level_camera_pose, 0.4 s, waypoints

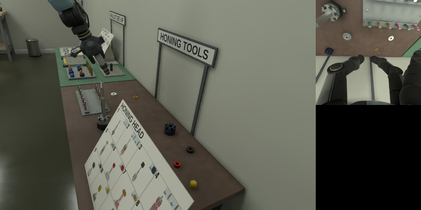R -242 333 948, 37 89 26, -48 -6 88, 17, tips 0 -24 175, 30 122 159, 0 17 177, -30 122 160. Camera 580, 4 48 88, 100 -9 0
R439583487537589526452494588017t500500500i500500500m500500500r500500500

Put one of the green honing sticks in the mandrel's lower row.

R440607487537589526452494588023t500499501i500503497m500505501r500504497
